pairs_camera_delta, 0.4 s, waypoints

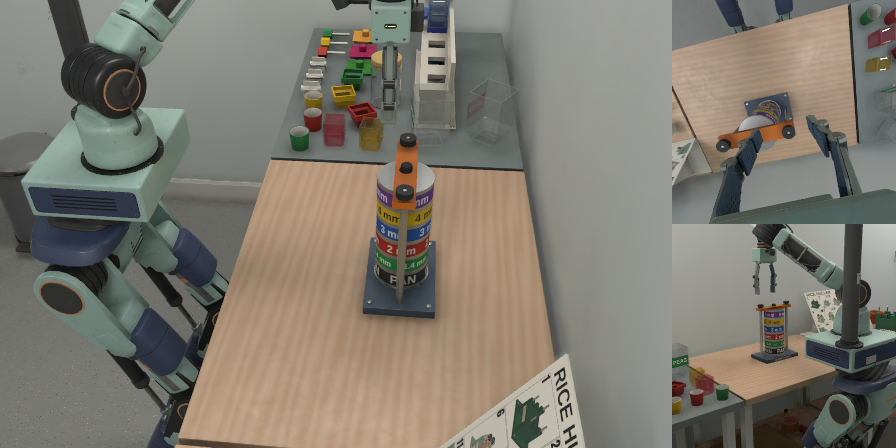R 90 -211 1176, 3 77 64, 7 -64 77, 78. Base. Camera 934, -2 -77 -64

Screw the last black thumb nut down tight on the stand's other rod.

position x=-24 y=-9 z=-5 rotation rx=+0.1 ry=-0.3 rz=+0.2 grip=+2 | base forward=+0 left=+0 turn_left=+0.0
